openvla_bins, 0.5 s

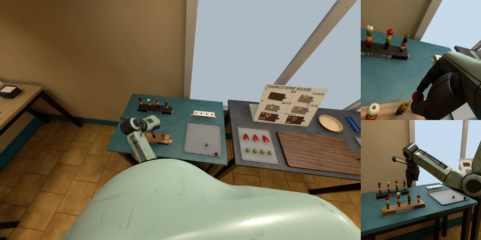R -191 53 863, -10 48 87, 67 -62 42, 9, tips 20 37 148, 21 75 150, 8 54 76, -14 51 68. Base. Camera 927, 0 -56 -83

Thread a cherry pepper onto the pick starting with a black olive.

121 130 134 128 128 128 0 128 128 128 128 128 128 128 128 128 128 128 128 128 128 128
